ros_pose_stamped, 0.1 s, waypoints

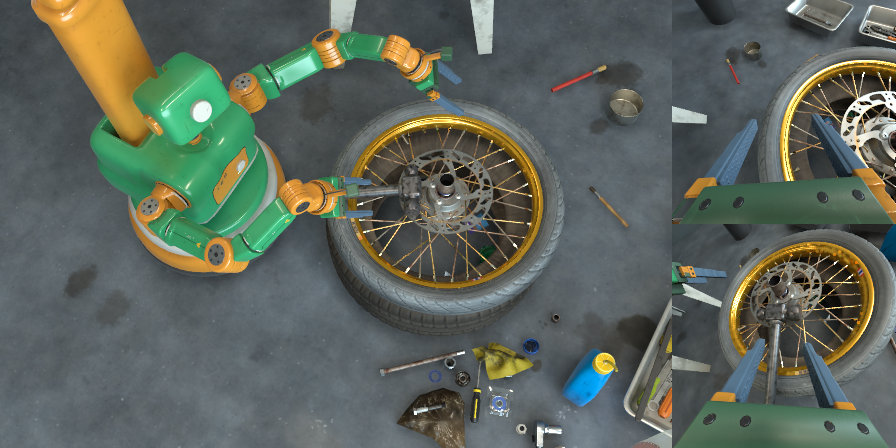R 450 77 373, 33 59 -74, 50 -77 -39, 56. L 495 431 333, 56 31 -76, 51 -86 2, 80. Camera 836 -517 1822, -26 32 -91, 86 51 -6
right_pose: {position: {x: 0.4504, y: 0.0769, z: 0.3732}, orientation: {x: -0.911, y: -0.202, z: -0.238, w: 0.268}}
right_gripper: {position: 0.0558}
left_pose: {position: {x: 0.4949, y: 0.4309, z: 0.3330}, orientation: {x: -0.905, y: -0.251, z: -0.334, w: 0.081}}
left_gripper: {position: 0.0800}

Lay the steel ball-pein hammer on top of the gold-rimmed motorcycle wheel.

right_pose: {position: {x: 0.4499, y: 0.0765, z: 0.3725}, orientation: {x: -0.910, y: -0.206, z: -0.238, w: 0.269}}
left_pose: {position: {x: 0.4947, y: 0.4307, z: 0.3335}, orientation: {x: -0.904, y: -0.250, z: -0.336, w: 0.084}}
